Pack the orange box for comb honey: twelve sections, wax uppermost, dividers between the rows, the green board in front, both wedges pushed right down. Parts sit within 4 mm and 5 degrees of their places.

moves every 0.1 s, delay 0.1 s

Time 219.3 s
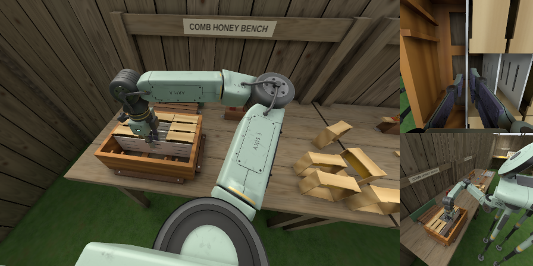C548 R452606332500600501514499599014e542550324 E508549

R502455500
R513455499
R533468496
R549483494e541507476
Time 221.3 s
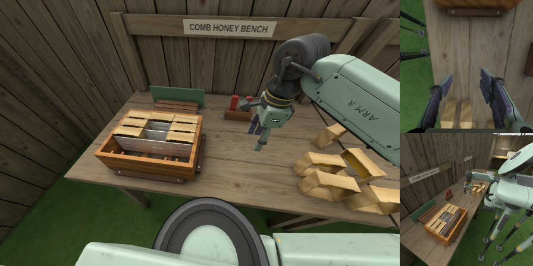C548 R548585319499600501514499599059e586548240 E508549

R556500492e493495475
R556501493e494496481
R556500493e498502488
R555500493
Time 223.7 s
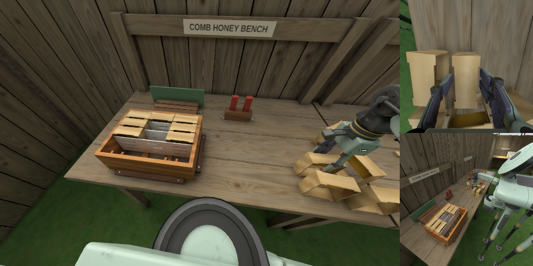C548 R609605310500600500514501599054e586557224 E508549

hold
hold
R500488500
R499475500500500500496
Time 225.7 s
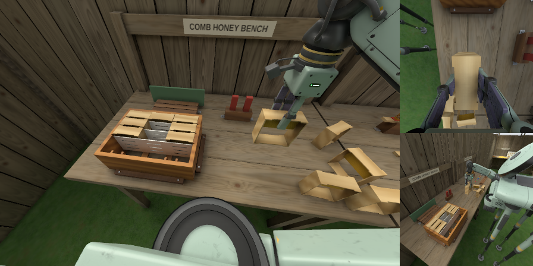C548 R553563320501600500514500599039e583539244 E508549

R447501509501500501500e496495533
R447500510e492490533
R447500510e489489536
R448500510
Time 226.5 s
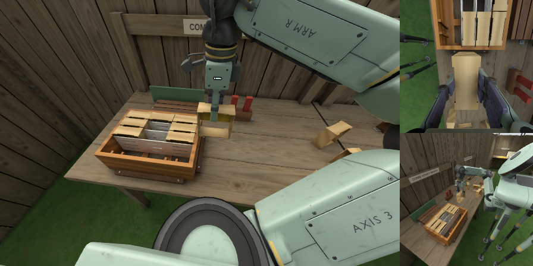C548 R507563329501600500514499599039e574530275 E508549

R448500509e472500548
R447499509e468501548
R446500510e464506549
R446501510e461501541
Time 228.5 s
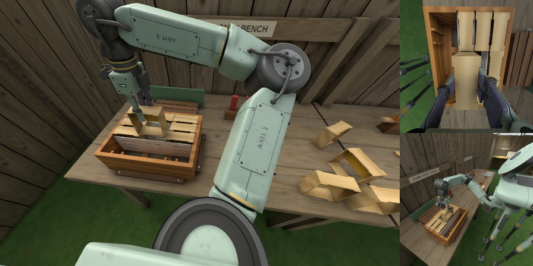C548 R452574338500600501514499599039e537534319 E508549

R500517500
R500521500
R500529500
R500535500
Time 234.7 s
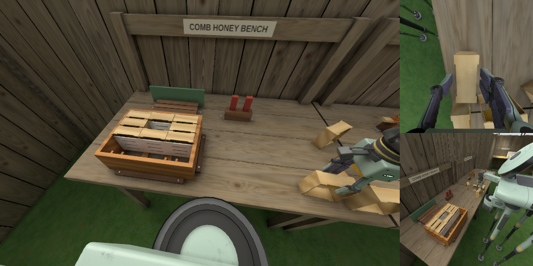C548 R605602291500600500524500597054e578553206 E508549

R500501500
hold
hold
R500489500500500500495
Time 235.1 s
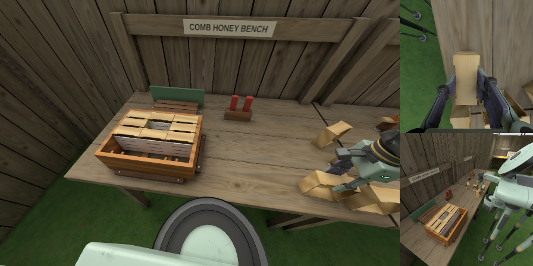C548 R605602291500600500524500597040e578554206 E508549

R499475500
R497460501
R495451503
R489448505e498479512
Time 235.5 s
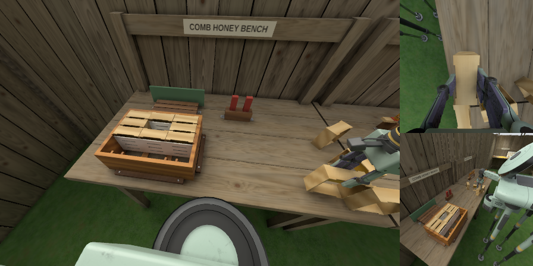C548 R604590291500600500524500597040e577549207 E508549

R482450507e501486514
R474456510499499500500e504492516
R467461513e506495519
R460470516e505493519
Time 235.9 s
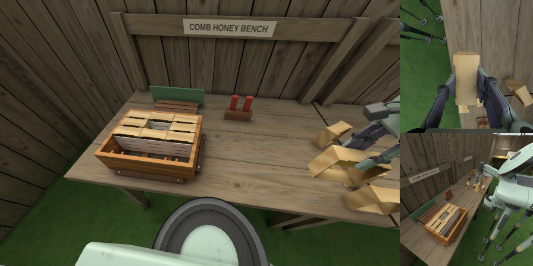C548 R597571294500600500524500597040e577543212 E508549

R454479519500499501500e506495520
R451488520e507497521
R450494520500499501500e507498523
R449498520e506497525
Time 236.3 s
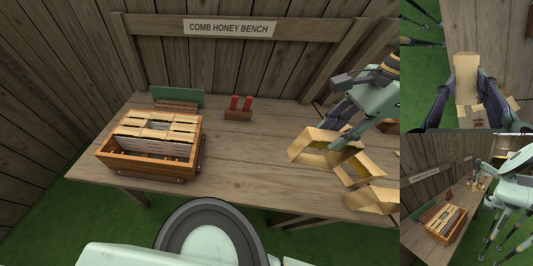C548 R576561303501600500523500597040e579540221 E508549

R448500521500499501500e507498529
R448501521500498501500e507499534
R449501520e506499538
R450500520e506502544
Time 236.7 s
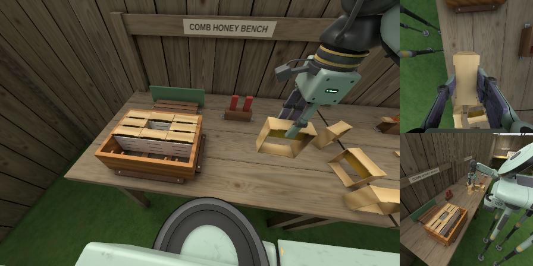C548 R554560312500600500521500598040e582539234 E508549

R449500520501499500500e503501548
R449501521e498496546
R449501520500499501500e492490544
R449500520500499501500
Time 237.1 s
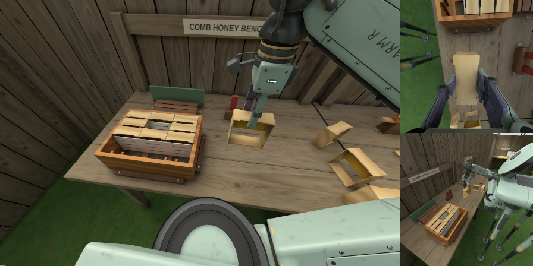C548 R531561320501600500519500598040e582538253 E508549

R451500520
R450500520501499501500
R450500520e480492546
R449500521501499501500e477497551
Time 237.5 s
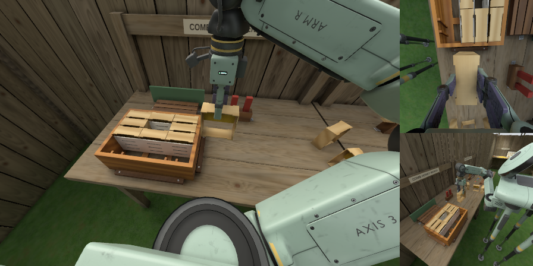C548 R510561329501600500518500598040e575529270 E508549

R449501521500499501500e473501554
R450500520500499500500e470500548
R449500520e466504550
R450500521501499500500e464501543
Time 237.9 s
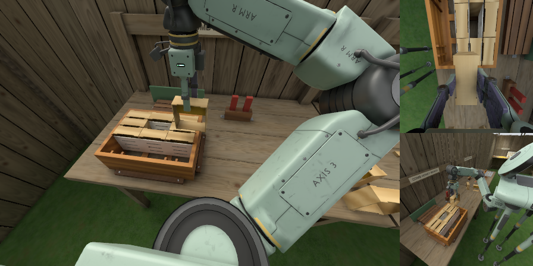C548 R487560338501600499517501599040e563528293 E508549

R451501521501499501500e462502539
R450501520501499501500e459505538
R452502519501499501500e460503531
R458504517
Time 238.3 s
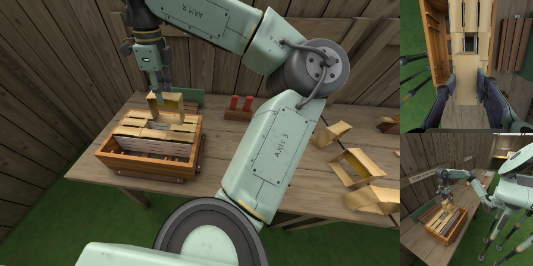C548 R466561346501600499515501599040e546530311 E508549

R468506514501499501500
R481509509
R491511505
R497510502
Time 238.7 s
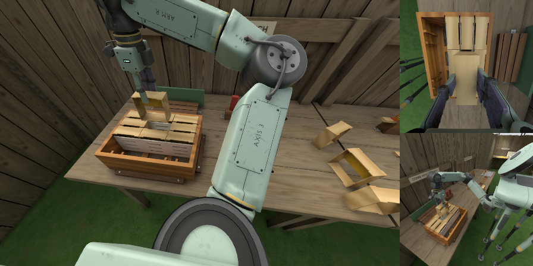C548 R454564351500600500514500599040e534530318 E508549

R500507501500500500500
hold
R501501500
hold
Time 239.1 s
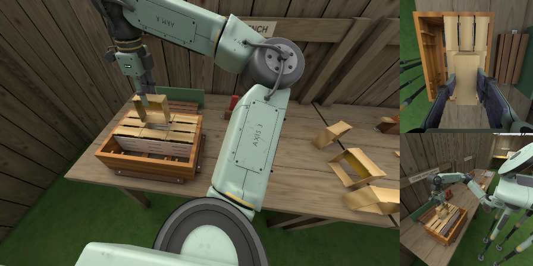C548 R453567351500600500514500599040e534532319 E508549

hold
R500510500
R500518501
R500519501
R500515500
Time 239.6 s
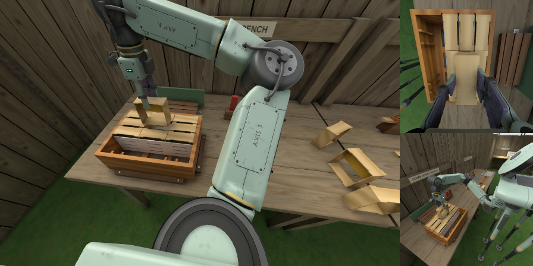C548 R453570351500600500514500599040e535533320 E508549

R500517499
R500522500
R500529500
R500534500
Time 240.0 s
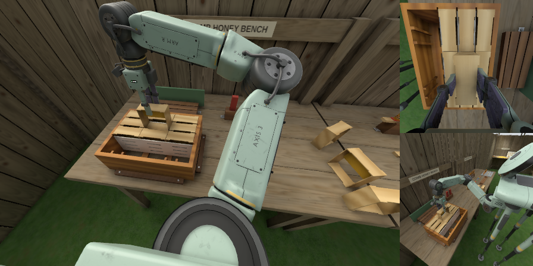C548 R453579351500600500514500599040e536536321 E508549

R500532500
R500528500
R500521500
R501514500
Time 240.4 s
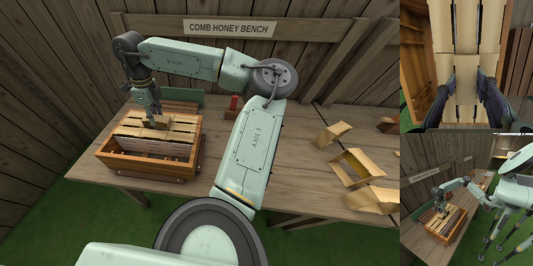C548 R453593351500600500514500599040e538542323 E508549

R500507499
R500502500
hold
hold
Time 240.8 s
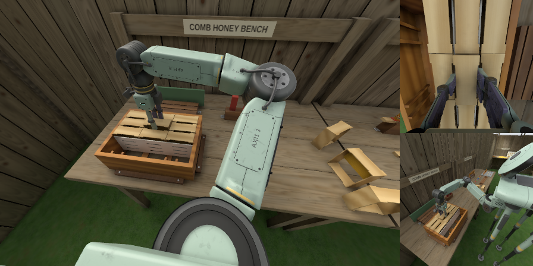C548 R453596351500600500514500599040e539544323 E508549

R500500500500500500510
R500500500500500500507
hold
hold
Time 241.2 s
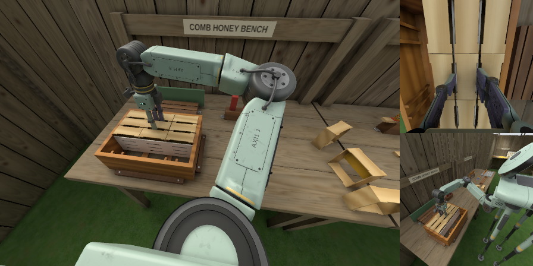C548 R453596351500600500514500599046e539544323 E508549

hold
R501492500
R502481499
R515478496500503500500
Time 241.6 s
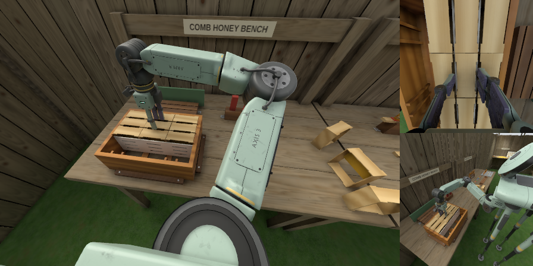C548 R454594351500600500514500599047e539543323 E508549

R535484492500508500512
R550491489500510500500
R553497487500511500500
R553500487500511500500
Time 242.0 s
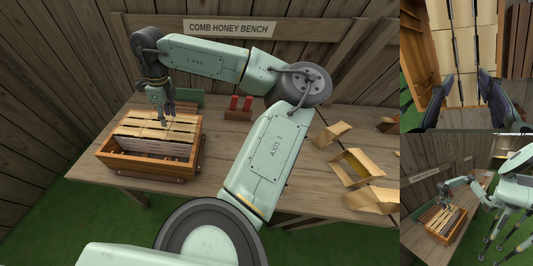C548 R469588348500600501525499597056e550541315 E508549

R555501487499511500500
R554500488499511500500
R554500488499511499500
R553500487500511499500
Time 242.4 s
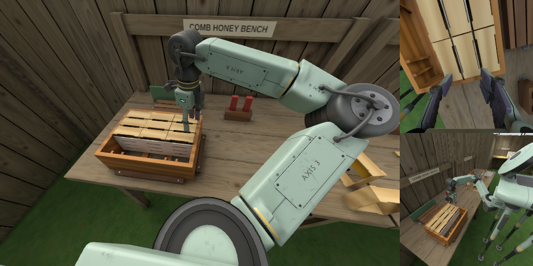C548 R493588342499600501541500591059e568543298 E508549

R553501487500511500500
R555501488499512500500
R553500488499511499500
R553500488499511499500
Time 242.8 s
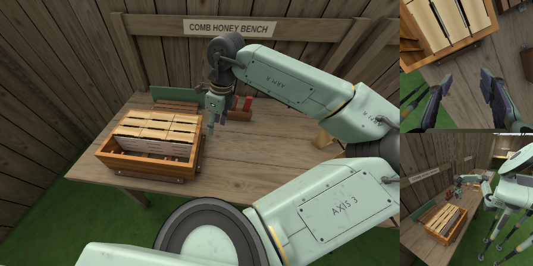C548 R513588337499600501554500584059e581547279 E508549

R554500487500511499500e510496450
R554500488500511500500e507494450
R555499487500511500500
R553500488499511499500
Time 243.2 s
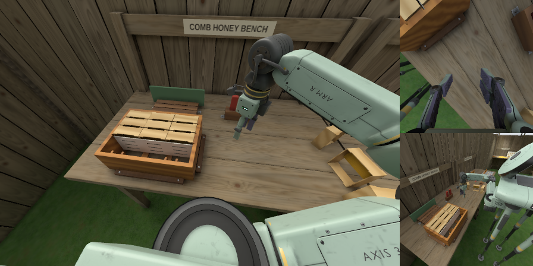C548 R540588331499600501569500572059e586548258 E508549

R553501488499511499500e500498463
R553500488500511499500e495489464
R555499487500512499500
R553500488500511499500
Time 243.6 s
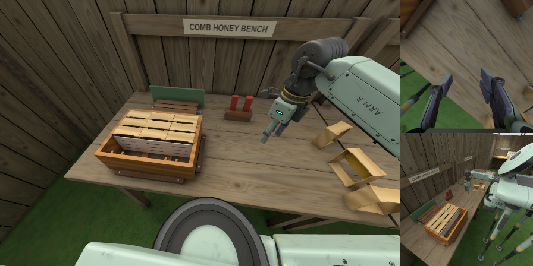C548 R563588325500600500580500560059e587548242 E508549

R554501488500511500500
R554500488500511500500
R553500488500511499500
R554500488500511499500
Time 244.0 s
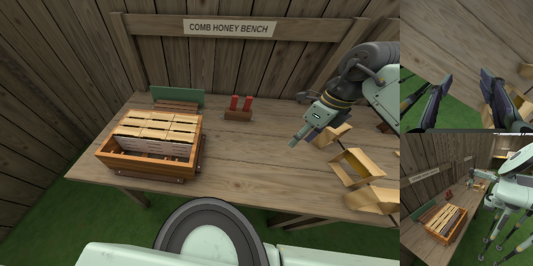C548 R586588320499600500589501545059e586550233 E508549

R553500488500511499500
R553500487500512499500
R553500488499511499500
R553500489499511499500
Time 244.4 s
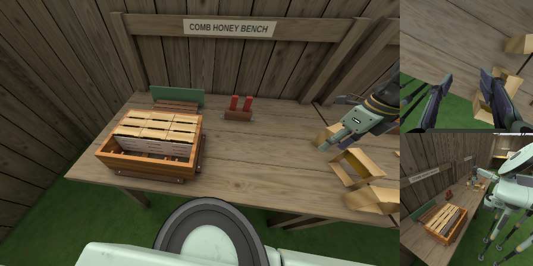C548 R610588314499600500596501529059e586551230 E508549

R554500489500511499500
R551500489500510499500
R548501490500510499500
R540505492500509498500
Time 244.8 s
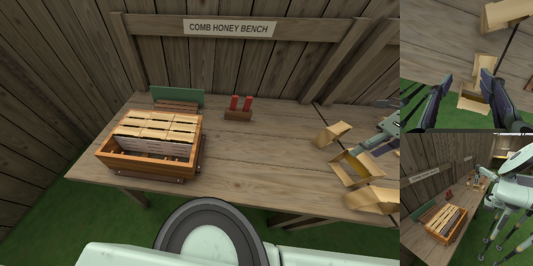C548 R632588309499600500599501514059e587552234 E508549

R529509495500506498500
R517511498500503499500
R507511501
R501507501
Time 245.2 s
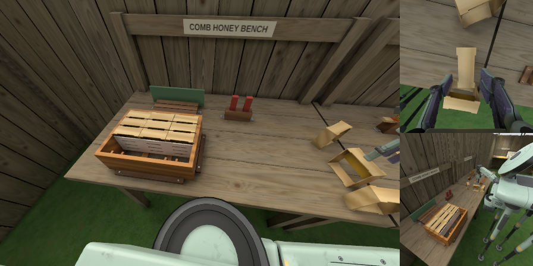C548 R643592306499600500600501506059e588553239 E508549

hold
hold
R499502501
R498511501
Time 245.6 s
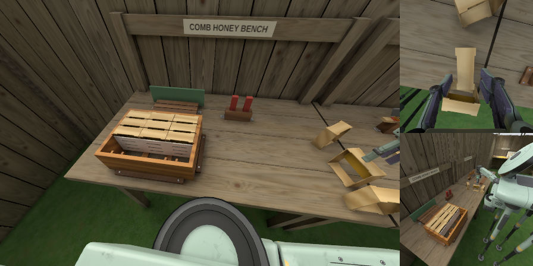C548 R643593306500600500600500506059e588554239 E508549

R498520500
R499525500
R500524500500500500477
R500517500
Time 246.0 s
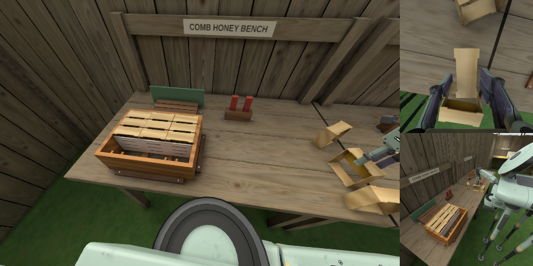C548 R643602307500600500600500506059e589558237 E508549

R500509500
hold
hold
R500500500
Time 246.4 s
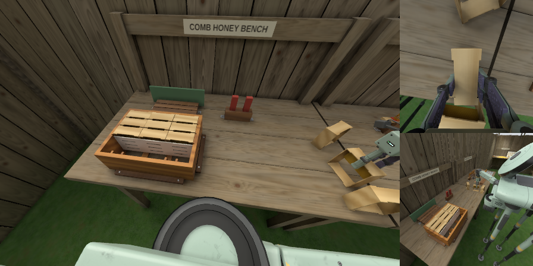C548 R643605307500600500600500506039e589560236 E508549

hold
R500500500500500500496
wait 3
R500488500
R499474500
R497460500
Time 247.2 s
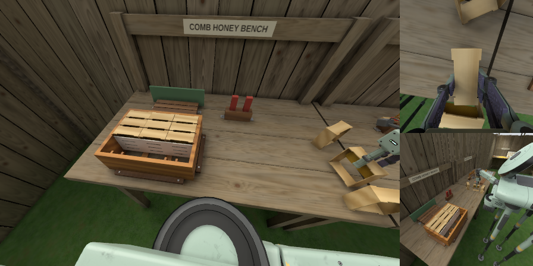C548 R643602306500600500600500506039e589559236 E508549

R494452500500499500500
R488449501500497500500
R481450502501496500500
R471455502501495500500
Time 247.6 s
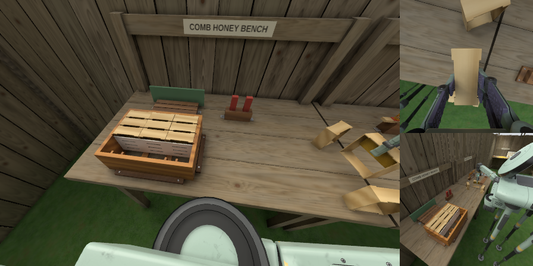C548 R639581307500600500600500509039e587550238 E508549

R464462502500494500500
R457471504500492500500
R451479505501491501500
R448488504501491501500e497501484
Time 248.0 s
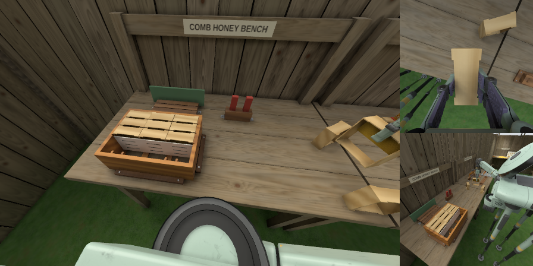C548 R622566308501600501598498519039e583541235 E508549

R446494504501490501500e499505486
R446499504501490501500e499504488
R446500505501490501500
R445501505501490500500
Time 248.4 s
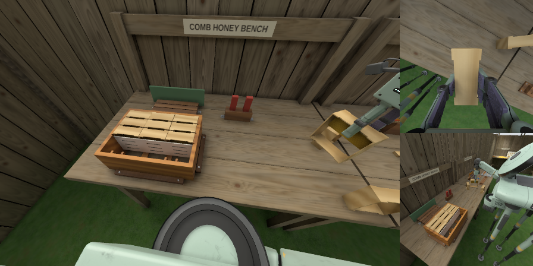C548 R599564310501600503594498533039e582541229 E508549

R445501504501490500500
R445501504501490501500
R445500505501490501500
R445500505501490501500
